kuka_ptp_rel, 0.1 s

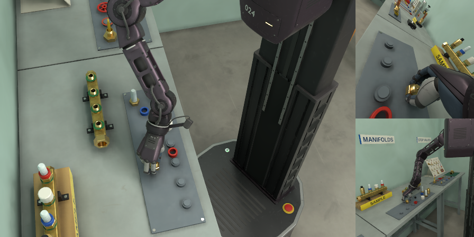R joints 61 26 -125 91 1 -41 100, 423 -41 21, 0 0 -100, 89 46 0, 23, tips 13 21 104, 20 56 105, 5 57 105, -8 33 50, -18 33 45. Torso joints 850. Base. Camera 786 499 1123, -38 -46 -80, -77 63 0

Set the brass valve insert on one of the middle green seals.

PTP_REL {A1 1.26, A2 1.36, A3 -0.67, A4 1.16, A5 -0.30, A6 1.82, A7 -1.23}
GRIP(7.6)
SET_ring({ring_x 0.0, ring_y 1.0, ring_z -0.6})
SET_little({little_x -0.5, little_y 1.1, little_z -1.9})
